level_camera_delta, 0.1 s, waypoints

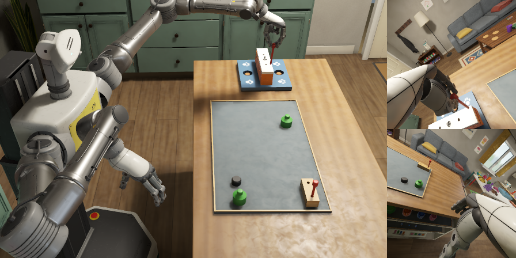R -161 856 777, 0 100 0, 91 0 -41, 104, tips 9 -10 133, 25 112 135, 7 113 135, -11 113 131. L 326 820 1566, 2 100 0, -99 2 -10, 8, tips 16 -36 133, 26 -62 136, 7 -60 135, -11 -47 60. Base. Camera 1052, -1 63 77, 100 2 0

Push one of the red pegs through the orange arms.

R500500499500499500500t500500500i500500500r500500500 L502501536500505501492t500488496i499507498m500504498r500501500 B500500500
